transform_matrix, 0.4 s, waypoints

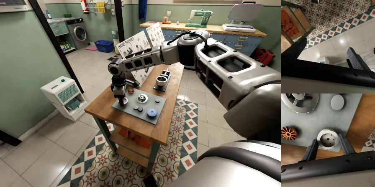R 510 -126 35, 0 0 -100, -88 47 0, 55. L 322 292 277, 0 0 -100, 0 100 0, 110. Base. Head -27 43. Camera 114 -38 453, 65 -33 -68, -45 -89 0
right matrix: -0.469 -0.883 0.003 0.510 -0.883 0.469 0.000 -0.126 -0.001 -0.003 -1.000 0.035; gripper: 0.055
left matrix: -1.000 0.000 0.001 0.322 0.000 1.000 0.000 0.292 -0.001 0.000 -1.000 0.277; gripper: 0.110
base: 0.000 0.000 0.000
head: -0.471 0.749

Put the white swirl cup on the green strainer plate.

right matrix: -0.693 -0.721 0.004 0.512 -0.721 0.693 0.000 -0.139 -0.003 -0.003 -1.000 0.091; gripper: 0.048
